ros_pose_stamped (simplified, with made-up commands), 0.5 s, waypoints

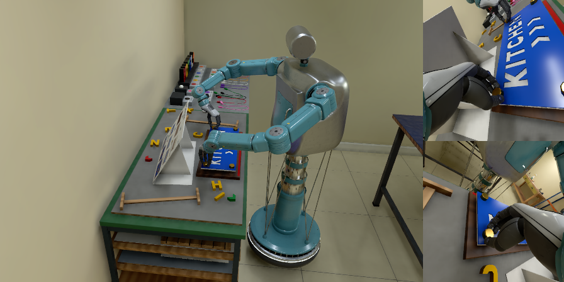R 436 -259 897, -2 3 -100, -63 77 3, 18, tips 15 31 124, 25 64 125, 6 63 124. L 550 115 895, 0 -3 -100, -30 95 -3, 17, tips 19 -31 124, 25 -64 125, 5 -63 124. Base. Camera 811 1461 1820, -18 -85 -50, -98 20 2
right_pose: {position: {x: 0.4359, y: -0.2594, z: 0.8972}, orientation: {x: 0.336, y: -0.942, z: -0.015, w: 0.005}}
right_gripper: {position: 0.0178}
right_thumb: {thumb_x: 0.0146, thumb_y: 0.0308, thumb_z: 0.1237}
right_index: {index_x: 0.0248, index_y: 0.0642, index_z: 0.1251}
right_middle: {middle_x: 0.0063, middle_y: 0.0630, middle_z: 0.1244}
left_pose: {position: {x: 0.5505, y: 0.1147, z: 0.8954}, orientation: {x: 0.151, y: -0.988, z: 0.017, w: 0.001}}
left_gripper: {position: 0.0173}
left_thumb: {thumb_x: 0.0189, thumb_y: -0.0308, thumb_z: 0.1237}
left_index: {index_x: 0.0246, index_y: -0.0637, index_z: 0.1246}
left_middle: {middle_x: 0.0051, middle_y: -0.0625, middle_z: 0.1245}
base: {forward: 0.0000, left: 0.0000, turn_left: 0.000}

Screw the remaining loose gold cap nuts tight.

right_gripper: {position: 0.0029}
right_thumb: {thumb_x: 0.0274, thumb_y: 0.0580, thumb_z: 0.1125}
right_index: {index_x: 0.0215, index_y: 0.0492, index_z: 0.1198}
right_middle: {middle_x: 0.0057, middle_y: 0.0522, middle_z: 0.1197}
left_pose: {position: {x: 0.5505, y: 0.1146, z: 0.8954}, orientation: {x: 0.169, y: -0.986, z: 0.017, w: 0.001}}
left_gripper: {position: 0.0023}
left_thumb: {thumb_x: 0.0146, thumb_y: -0.0606, thumb_z: 0.1108}
left_index: {index_x: 0.0221, index_y: -0.0499, index_z: 0.1197}
left_middle: {middle_x: 0.0052, middle_y: -0.0498, middle_z: 0.1182}
base: {forward: -0.0001, left: -0.0001, turn_left: 0.000}
